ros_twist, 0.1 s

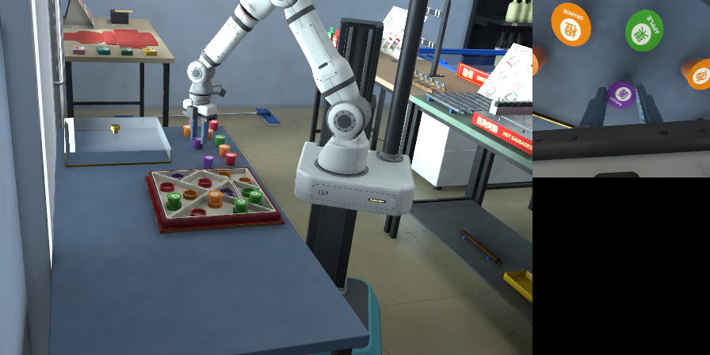R -32 -470 816, 0 1 -100, 52 86 0, 37. Base. Camera 1694 -31 1478, -91 -11 -40, -16 98 9

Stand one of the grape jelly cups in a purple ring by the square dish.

twist: {linear: {x: 0.000, y: 0.000, z: 0.014}, angular: {x: 0.00, y: 0.00, z: 0.00}}
gripper: {position: 0.031}
cmd_vel: {linear: {x: 0.000, y: 0.000}, angular: {z: 0.00}}
